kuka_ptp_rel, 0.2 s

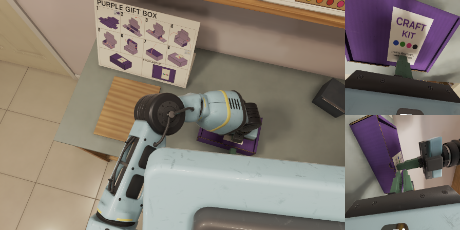R joints 82 12 -119 117 -24 -114 21, 416 -26 104, 98 0 -18, 18 0 98, 6. L joints 121 0 -126 80 114 -55 67, 480 -26 86, -6 -7 -100, -1 -100 7, 0. Torso joints 453. Base. Camera 214 151 977, 31 8 -95, 27 -96 0

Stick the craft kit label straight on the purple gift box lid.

R: PTP_REL {A1 -0.04, A2 -0.08, A3 -0.05, A4 0.09, A5 -0.08, A6 -0.20, A7 -0.05}
R: GRIP(8.2)
L: PTP_REL {A1 1.80, A2 0.87, A3 1.28, A4 1.41, A5 0.47, A6 -1.42, A7 0.39}
